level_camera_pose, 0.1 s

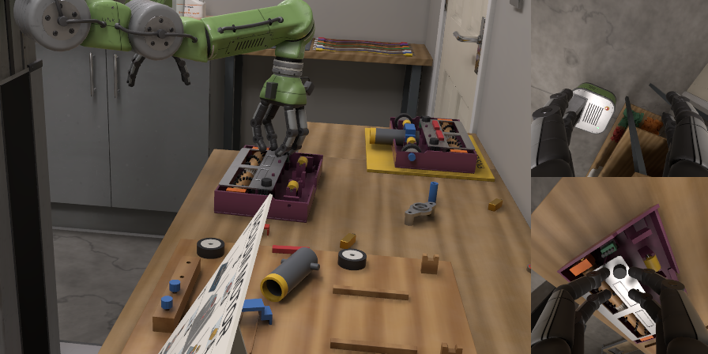R 42 459 1413, -9 99 -11, 77 0 -64, 25, tips 18 -21 147, 18 20 147, -18 20 146, -18 -21 146. L -268 439 1898, 0 100 0, 96 0 29, 126, tips 18 74 147, 18 -74 147, -18 -74 147, -18 74 147. Base. Camera 524, 1 35 94, 100 -4 0
R510615603491599489577500436025t500500500i500500500m500500500r500500500 L433610724500600500596500529126t500500500i500500500m500500500r500500500 B500500500

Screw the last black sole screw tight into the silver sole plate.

R511615603491599489579500439025
